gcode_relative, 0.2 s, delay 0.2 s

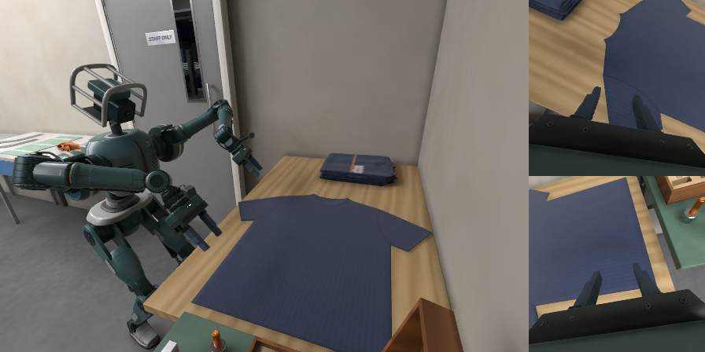R 660 -208 951, 64 10 -76, 14 -99 -1, 56. L 531 264 947, 59 22 -78, 34 -94 -1, 56. Base. Camera 1112 -658 1402, -47 79 -40, 87 49 -6

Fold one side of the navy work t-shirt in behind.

T1 G91 G1 X-0.8 Y-13.0 Z-19.2 A-0.2 B1.5 C-0.1 S50.5
T2 G91 G1 X-9.6 Y-17.5 Z-19.4 A-0.5 B1.1 C-1.2 S49.8
